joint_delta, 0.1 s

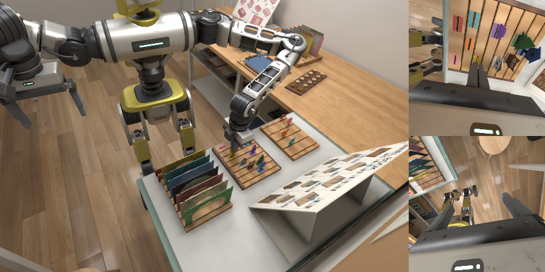R joints -6 119 29 126 -54 89 -135, 298 -286 340, 0 0 -100, 0 -100 0, 110. L joints 81 54 -102 119 75 -76 -16, 363 203 72, 0 0 -100, 99 13 0, 1. Torso joints 437. Base. Camera 795 -110 700, -62 27 -73, 38 92 2

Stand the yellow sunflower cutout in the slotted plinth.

L494498497496493505501499 B500500500
